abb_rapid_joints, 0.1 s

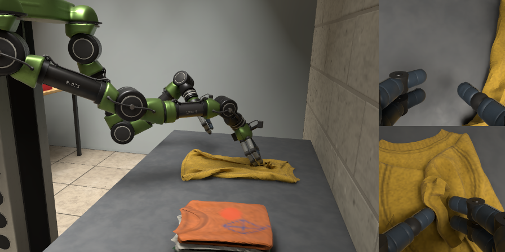R joints -31 59 33 3 -50 118, 796 137 842, 52 -30 -80, -23 -95 21, 15, tips 0 -17 145, 12 16 146, -12 15 147. L joints 20 15 120 47 -107 94, 584 310 901, 49 9 -87, 17 -99 0, 33, tips 0 26 146, 12 -25 147, -12 -25 147. Torso joints 490. Base. Camera 771 -998 1268, -20 95 -26, 98 21 1
T_ROB_R: MoveAbsJ [-31.5,58.5,32.6,3.0,-49.6,117.7], vmax, fine, tool0;
T_ROB_R: g_MoveTo 15.1;
T_ROB_R: Set_thumb [0.0,-16.8,145.4];
T_ROB_R: Set_index [11.5,15.5,146.4];
T_ROB_R: Set_middle [-11.5,15.3,146.5];
T_ROB_L: MoveAbsJ [20.0,15.2,120.0,46.9,-106.5,94.5], vmax, fine, tool0;
T_ROB_L: g_MoveTo 33.2;
T_ROB_L: Set_thumb [0.0,25.6,145.6];
T_ROB_L: Set_index [11.5,-24.7,147.0];
T_ROB_L: Set_middle [-11.5,-24.6,146.6];
Set_torso [489.9];
Set_base [0.0,0.0,0.0];

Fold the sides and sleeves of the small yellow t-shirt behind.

T_ROB_R: MoveAbsJ [-31.4,58.3,33.4,3.1,-50.2,117.7], vmax, fine, tool0;
T_ROB_R: g_MoveTo 21.7;
T_ROB_R: Set_thumb [0.0,-20.3,145.0];
T_ROB_R: Set_index [11.5,18.6,146.2];
T_ROB_R: Set_middle [-11.5,18.8,146.2];
T_ROB_L: g_MoveTo 33.4;
T_ROB_L: Set_thumb [0.0,25.1,145.6];
T_ROB_L: Set_index [11.5,-24.8,146.9];
T_ROB_L: Set_middle [-11.5,-23.9,146.5];
